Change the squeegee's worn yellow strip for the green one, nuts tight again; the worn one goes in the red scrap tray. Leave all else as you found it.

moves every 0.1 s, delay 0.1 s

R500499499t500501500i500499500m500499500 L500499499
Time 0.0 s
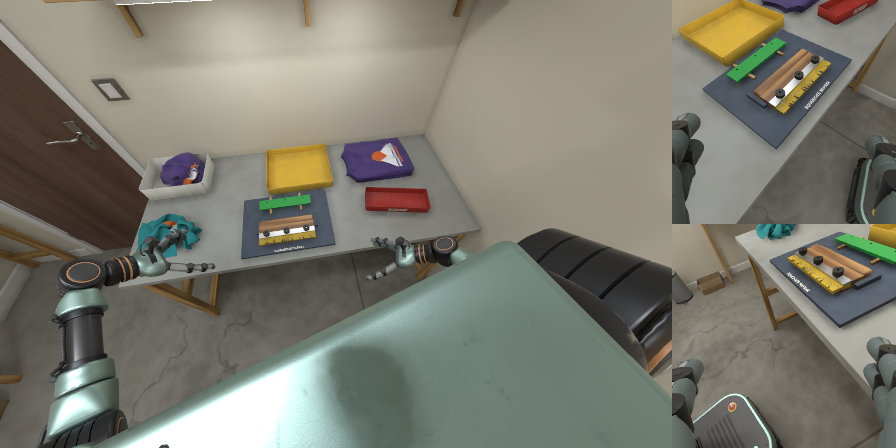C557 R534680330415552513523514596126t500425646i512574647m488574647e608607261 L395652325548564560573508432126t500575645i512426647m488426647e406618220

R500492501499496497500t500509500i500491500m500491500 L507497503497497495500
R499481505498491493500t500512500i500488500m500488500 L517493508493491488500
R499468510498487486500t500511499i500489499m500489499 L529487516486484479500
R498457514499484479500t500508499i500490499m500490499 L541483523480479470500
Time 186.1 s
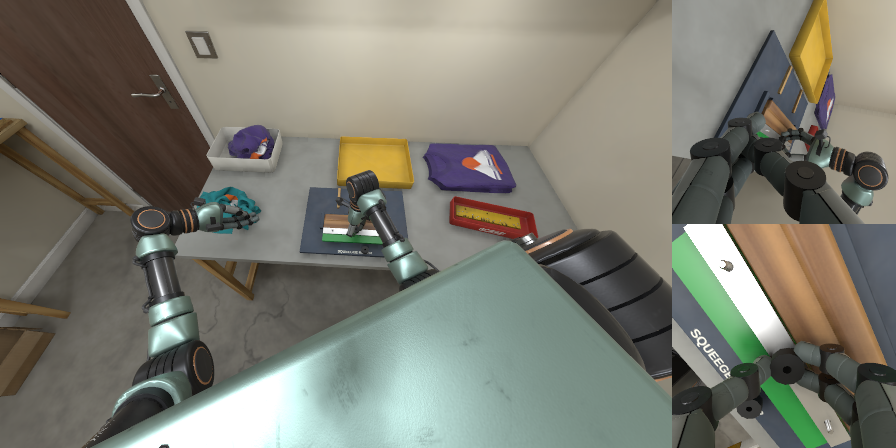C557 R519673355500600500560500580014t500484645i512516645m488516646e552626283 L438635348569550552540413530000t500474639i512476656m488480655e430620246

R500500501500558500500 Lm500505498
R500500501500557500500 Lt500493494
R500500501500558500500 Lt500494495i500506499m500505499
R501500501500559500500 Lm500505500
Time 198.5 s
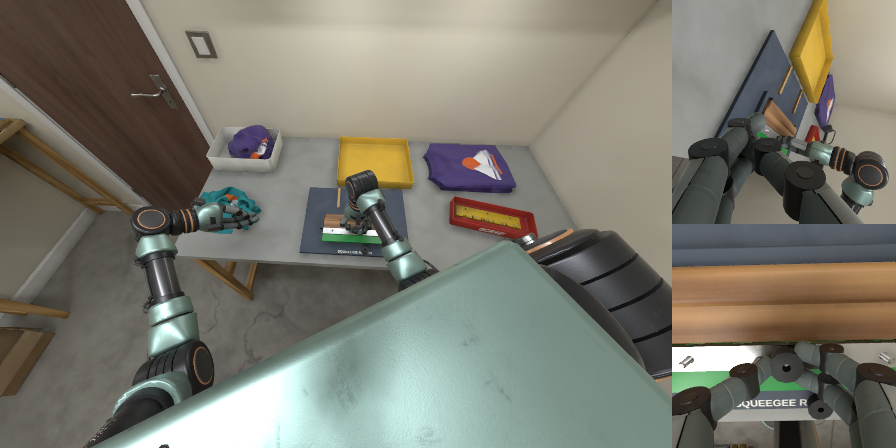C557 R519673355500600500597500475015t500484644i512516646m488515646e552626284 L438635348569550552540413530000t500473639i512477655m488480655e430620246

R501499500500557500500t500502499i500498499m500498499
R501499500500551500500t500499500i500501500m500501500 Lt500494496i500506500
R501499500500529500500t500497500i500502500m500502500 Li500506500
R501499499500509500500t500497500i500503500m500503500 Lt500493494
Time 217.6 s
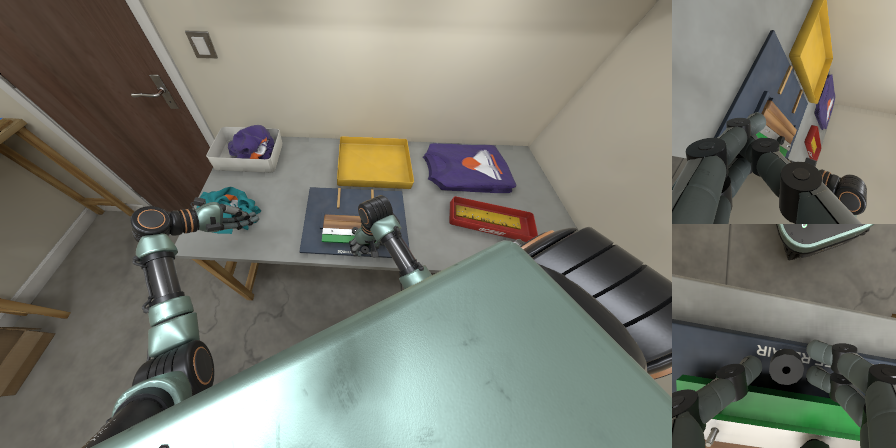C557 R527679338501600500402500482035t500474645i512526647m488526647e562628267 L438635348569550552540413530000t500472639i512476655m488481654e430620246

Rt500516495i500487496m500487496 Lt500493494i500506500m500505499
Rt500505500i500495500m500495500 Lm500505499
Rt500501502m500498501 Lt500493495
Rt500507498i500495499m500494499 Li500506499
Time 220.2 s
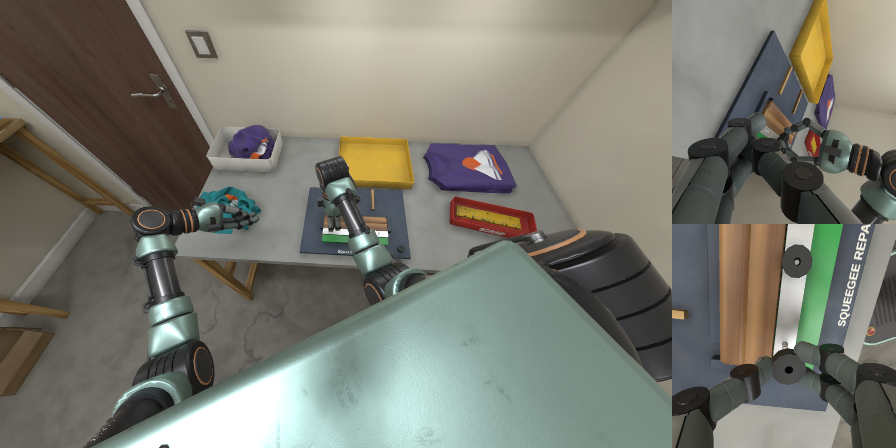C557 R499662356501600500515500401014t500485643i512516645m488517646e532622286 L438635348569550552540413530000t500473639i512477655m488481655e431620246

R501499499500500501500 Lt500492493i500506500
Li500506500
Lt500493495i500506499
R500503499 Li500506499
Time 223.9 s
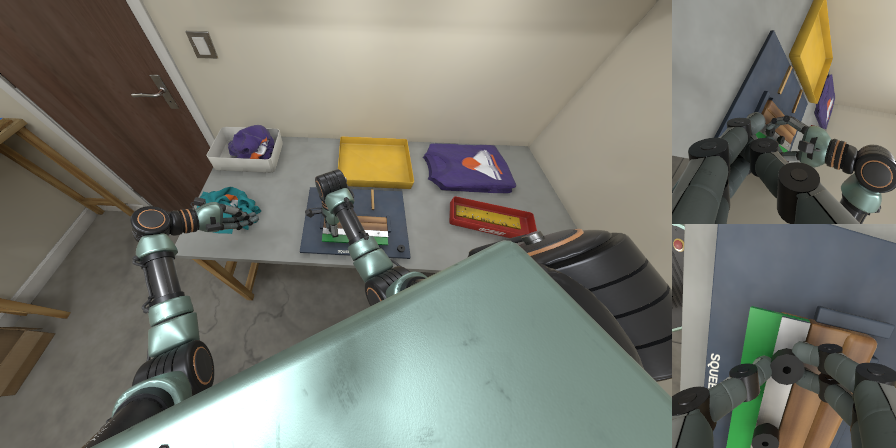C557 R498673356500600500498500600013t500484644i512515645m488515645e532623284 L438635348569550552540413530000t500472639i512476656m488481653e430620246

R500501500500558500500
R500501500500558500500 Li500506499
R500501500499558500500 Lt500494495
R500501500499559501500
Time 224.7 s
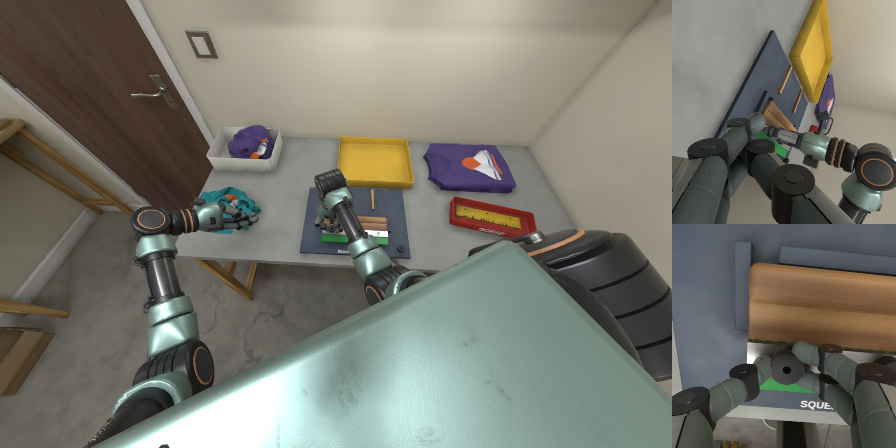C557 R497673356500600500600500499013t500484644i512515645m488515645e532623285 L438635348569550552540413530000t500471639i512476655m488481653e430620246

R501501499500559500500t500514494i500489496m500488496 Li500506500
R501501499500557500500t500499500i500500501m500500501
R501501499500542501500t500498500i500501500m500501500 Lt500494496
R500501499500520501500t500498500i500502500m500502500
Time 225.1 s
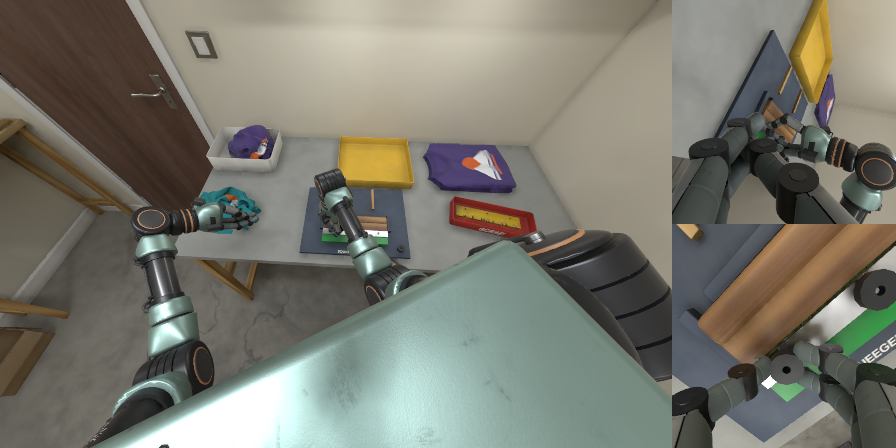C557 R497673357500600500563500422018t500482644i512516646m488517646e532623285 L438635348569550552540413530000t500472639i512476656m488481653e430620246

R500501499500491500500t500498500i500502500m500502500 Lt500494495m500505499
R499501498500463500500i500502500m500502500 Lt500494495i500506499
R499500498500447500500i500502500
R500499498500443500500t500501499m500501499 Li500506498
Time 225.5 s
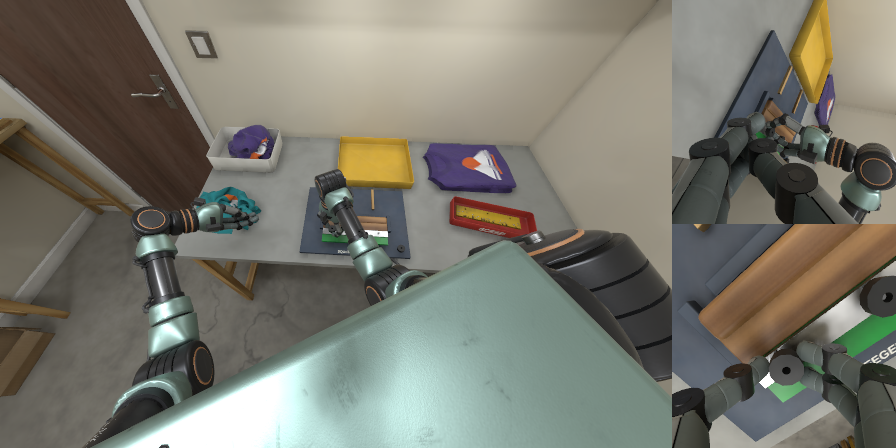C557 R497673356500600500589500454022t500480644i512519646m488519646e532623285 L438635348569550552540413530000t500472639i512476656m488481653e431620246

R500498498500443500500t500501500 Lt500494496
R500498498500443500500 Li500506499
R501499498500443500500 Lm500505498
R501499498500442500500i500499500 Li500506500
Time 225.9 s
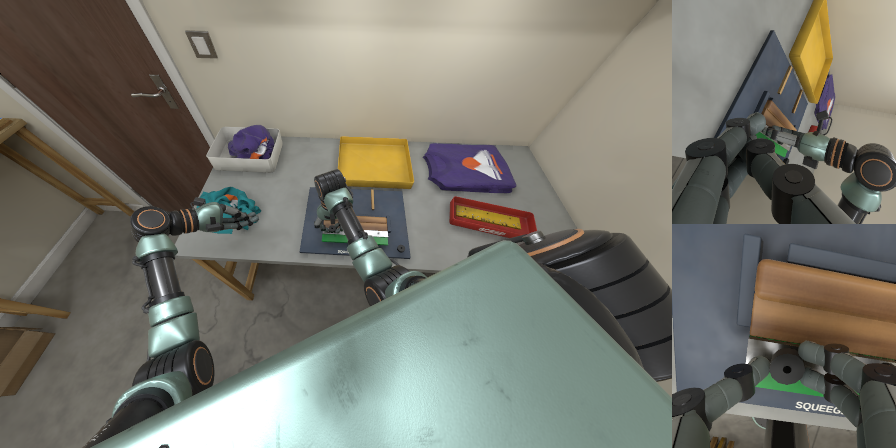C557 R497673356500600500593500536022t500480644i512520646m488520645e532623284 L438635348569550552540413530000t500471639i512476655m488481653e430620246

R501499499500441500500
R501499499500442500500 Li500507500
R501499499500442500500i500500499m500500501 Lt500495496i500507500
R501499499500443500500i500501500 Lm500505500
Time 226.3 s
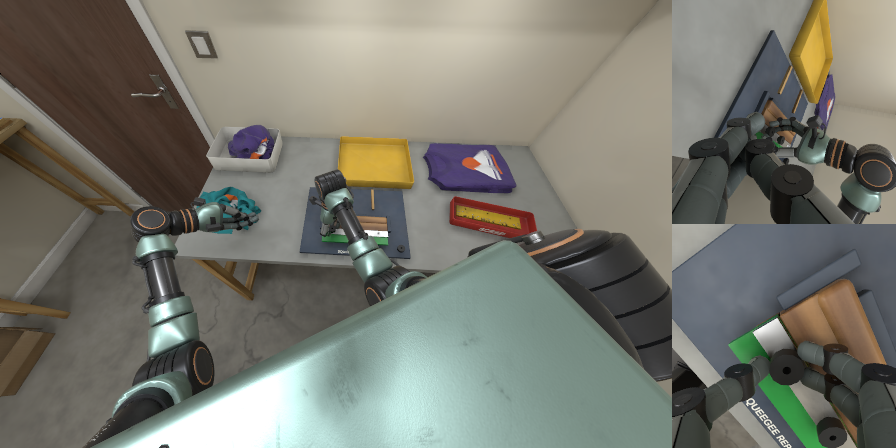C557 R497673355500600500542500591022t500480644i512519646m488520645e532623284 L438635348569550552540413530000t500471639i512476656m488481652e430620246

R502499499500443500500 Lt500495495i500507499
R502499499500444500500 Lt500494495i500506499m500505501
R502498499500443500500t500499500 Li500506498
R501498500500443500500 Lt500494495
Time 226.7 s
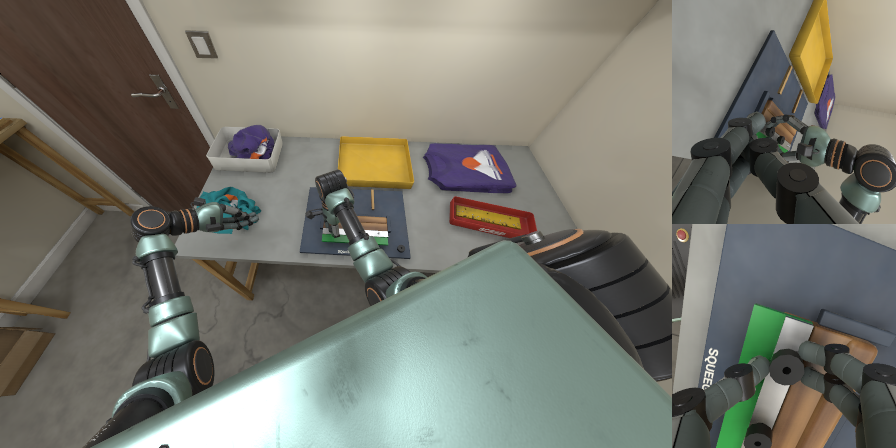C557 R498673355500600500460500592022t500480644i512520646m488520646e532623284 L438635348569550552540413530000t500472639i512476656m488481654e430620246

R501499500500442500500 Li500506499
R501499500500443500500t500499500i500501500m500501500
R501499500500443500500t500498501i500502501m500502501 Li500506500m500505498
R501499500500442500500t500498501 Lt500493495i500506500
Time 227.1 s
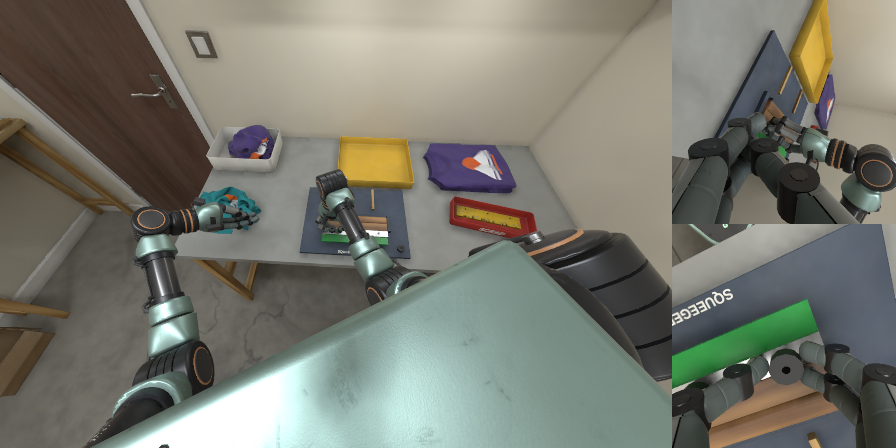C557 R498673356500600500402500520024t500479644i512521646m488521646e533623284 L438635348569550552540413530000t500473639i512477655m488481654e430620246

R500499500500442500500t500498501i500502501 Li500506500
R500499500500444500500m500501500 Li500506500
R500499500500444500500t500499500m500501500 Lt500494495
R500499500500442500500t500499500i500501500 Li500506499m500505500
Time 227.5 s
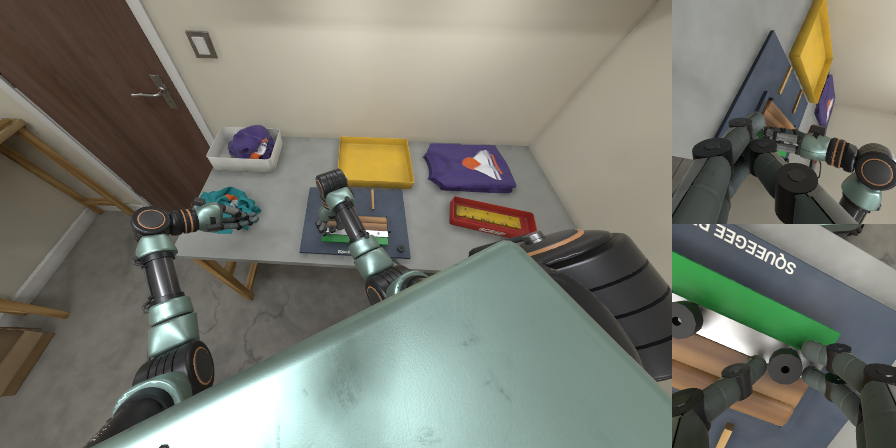C557 R498673356500600500415500448027t500477645i512522647m488522647e533623285 L438635348569550552540413530000t500472639i512476656m488481653e430620246

R500498500500443500500 Lt500494494
R500499499500443500500t500504500i500495500m500495500 Lm500505501
R499499499501443500500 Lt500493493i500506498m500505500
R499499499500452500500t500504500i500495500m500495500 Lt500491493
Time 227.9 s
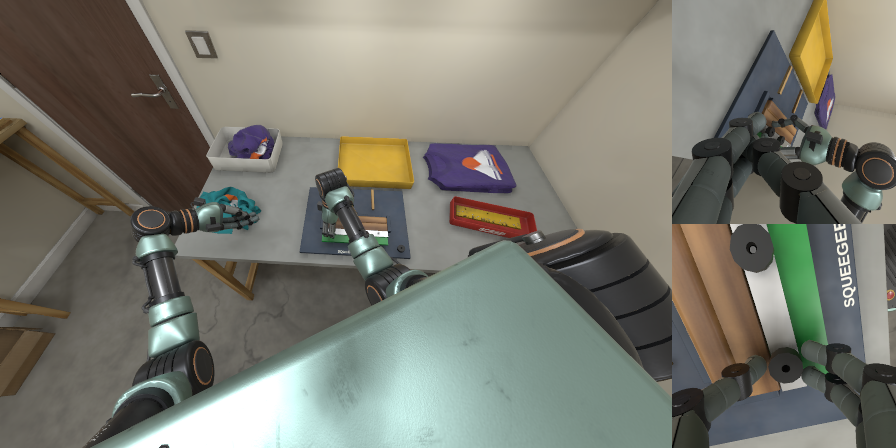C557 R498673356500600500493500400023t500479645i512519647m488519647e532623285 L438635348569550552540413530000t500473639i512477656m488481655e430620246

R500499499500473500500t500501500i500498500m500499500 Lt500492494i500505499
Rt500514495i500489496m500489496 Lt500491493m500505498
R501499499500499500500t500528486i500478490m500479491 Lt500492494i500505500
Rt500535479i500472486m500473486 Lt500492493
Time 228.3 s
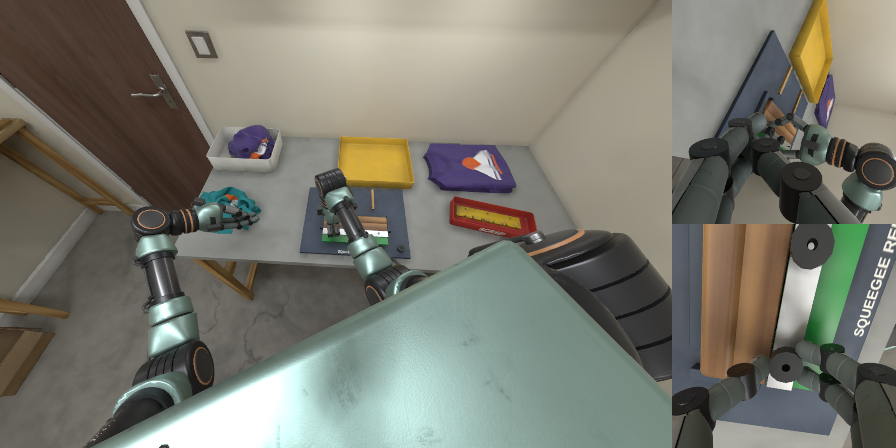C557 R498673356500600500517500402017t500482645i512517646m488516646e532623285 L438635348569550552540413530000t500473639i512477655m488481654e431620246

Rt500531481i500474487m500475488 Lt500492494i500506500
Rt500530483i500474488m500476489 Li500506500
Rt500529484i500475489
R501497499 Lt500492494i500506499
Lt500493495i500507498m500504498
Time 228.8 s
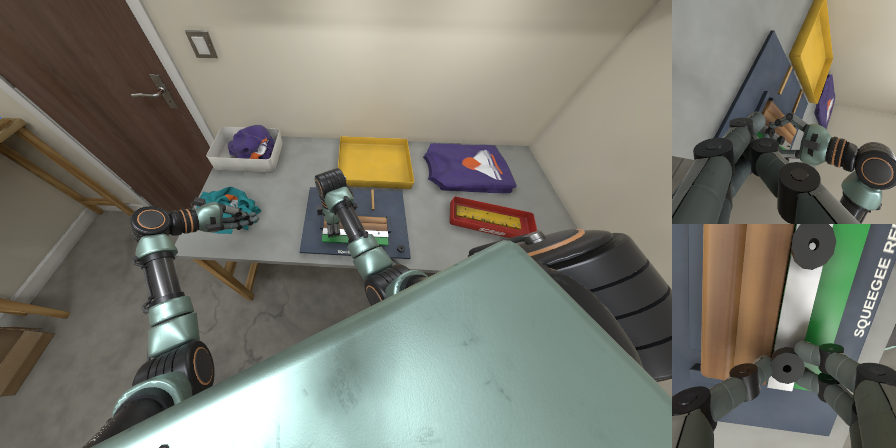C557 R498673356500600499518499402014t500484644i512516646m488515645e532623285 L438635348569550552540413530000t500473639i512476656m488481654e431620246

R500497499 Li500505498
Li500505498
Rt500528485m500477490 Li500506499
R500498499501501501500 Li500506500m500505500
R501498499501519500500
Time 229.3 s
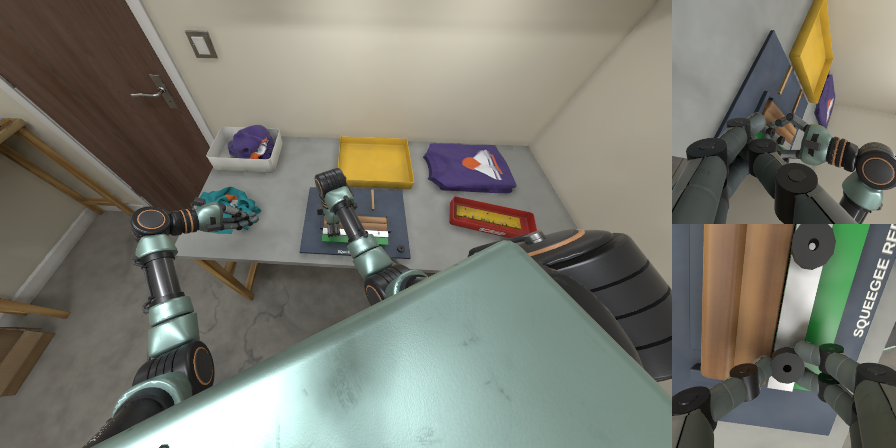C557 R498672356500600500517500402014t500484644i512516646m488515646e532623285 L438635348569550552540413530000t500472639i512476655m488481653e430620246

R501498499500542500500t500527485i500476489m500478490
R501498499500555500500t500527486i500477490 Lm500505499
R501498499500557500500m500479491 Li500506499
R501498498501557500500t500526486
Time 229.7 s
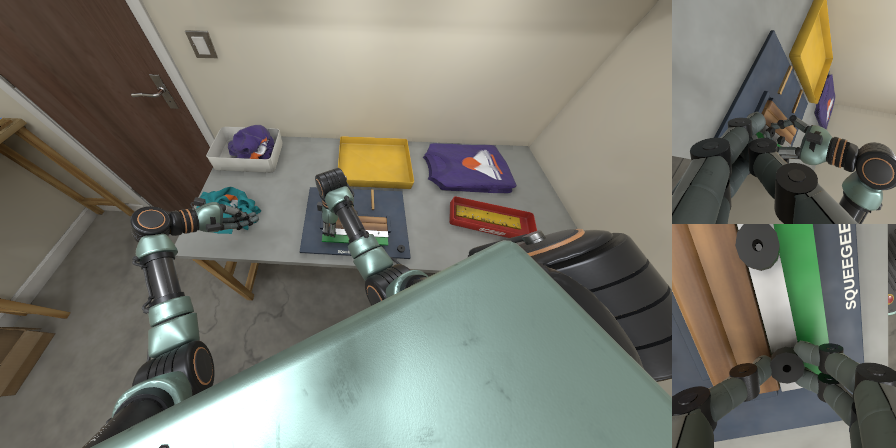C557 R498672356500600500457500410014t500484644i512516646m488515646e533623285 L438635348569550552540413530000t500472639i512476656m488481654e430620246

R501498498501557500500i500478490
R501498498500558500500 Li500506498m500505498
R501498498500558500500
R500498498500557500500 Lt500494496i500506499
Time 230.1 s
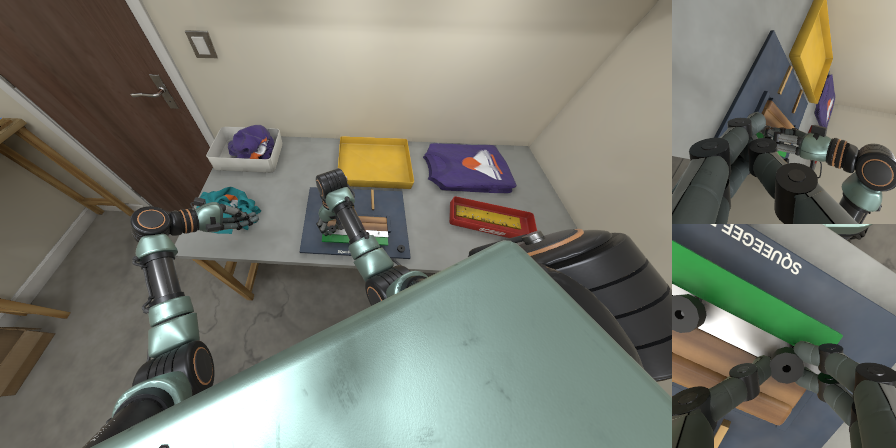C557 R498672356500600500407500463014t500484644i512516646m488515646e533623284 L438635348569550552540413530000t500472639i512477655m488481653e430620246

R500498498500557500500 Lt500494495m500505499
R500498498500557500500 Li500506500m500505500
R499498498500557500500
R499498498501558500500
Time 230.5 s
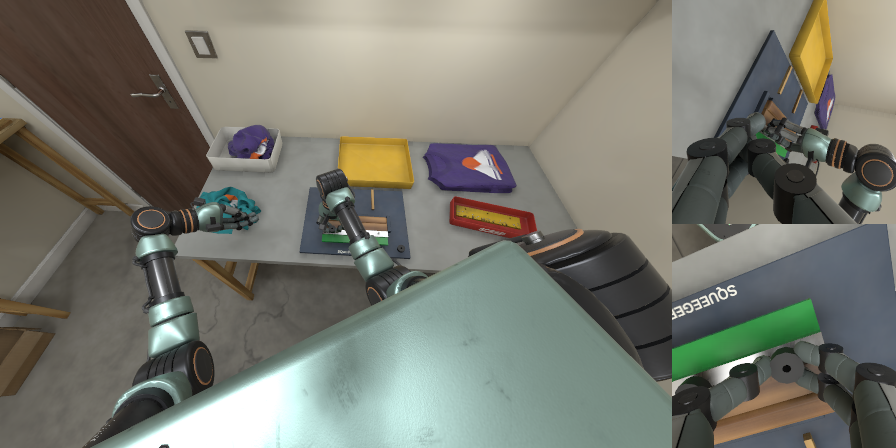C557 R498672355500600500416500555014t500484644i512516646m488515646e533623284 L438635348569550552540413530000t500472639i512476655m488481653e430620246

R499498499500557500500 Lm500505499
R499498499500557500500t500525487m500480491 Li500506499
R499498499500558500500
R499498499500559500500 Lt500494496
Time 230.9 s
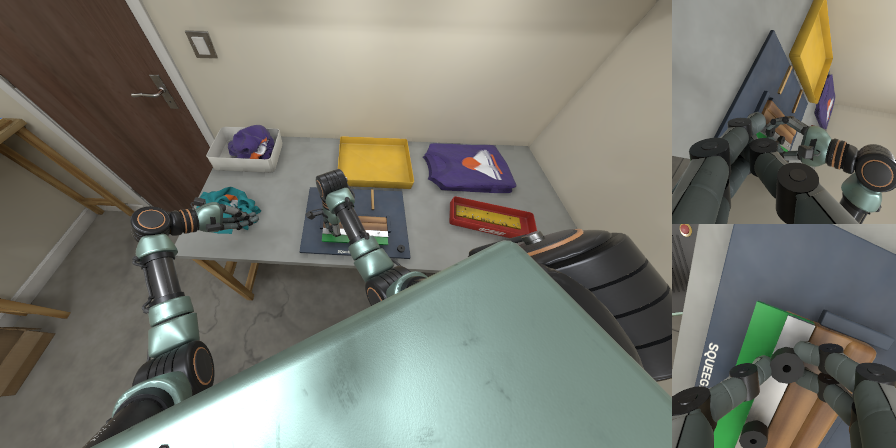C557 R498672355500600500475500597014t500484644i512516646m488515646e533623284 L438635348569550552540413530000t500472639i512476656m488481653e430620246

R499498499500557500500
R499498499500556500500 Lm500505498
R499498500500557500500 Lt500493495i500506500
R499498500500558500500 Lt500494495
